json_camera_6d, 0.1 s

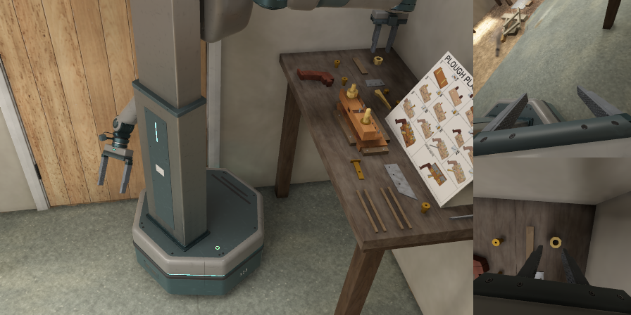R 573 -433 1944, -4 74 67, 100 -2 9, 49. L -513 118 2002, -21 98 6, -80 -21 57, 128. Base. Camera 1845, 3 -74 -67
{"right": {"position": [0.573, -0.433, 1.944], "rotation": [-0.085, -0.671, 0.737, 0.995, -0.024, 0.093], "gripper": 0.049}, "left": {"position": [-0.513, 0.118, 2.002], "rotation": [-0.568, -0.067, -0.821, -0.797, -0.206, 0.568], "gripper": 0.128}, "base": [0.000, 0.000, 0.000]}

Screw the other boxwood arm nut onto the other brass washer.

{"right": {"position": [0.579, -0.430, 1.965], "rotation": [-0.170, -0.669, 0.723, 0.985, -0.089, 0.150], "gripper": 0.049}, "left": {"position": [-0.513, 0.118, 2.002], "rotation": [-0.567, -0.067, -0.821, -0.797, -0.207, 0.567], "gripper": 0.128}, "base": [0.000, 0.000, 0.000]}
